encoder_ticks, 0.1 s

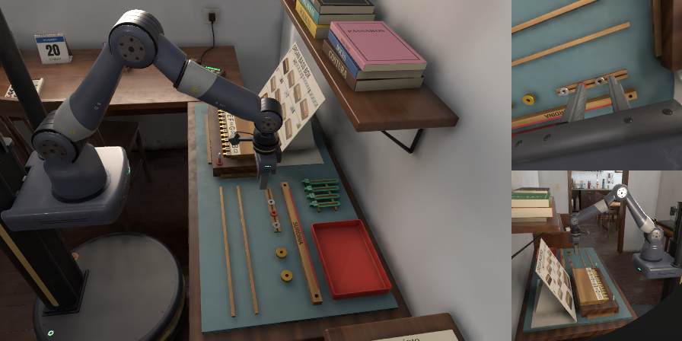R joints 8 47 69 0 64 -9, 586 -77 119, -1 0 -100, -1 100 0, 34. Torso joints 475. Base. Camera 444 -788 830, 12 72 -68, 99 -13 4
2142,2584,2838,2046,2779,1951,34,475,0,0,2048

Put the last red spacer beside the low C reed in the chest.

2177,2650,2761,2043,2785,1917,39,475,0,0,2048
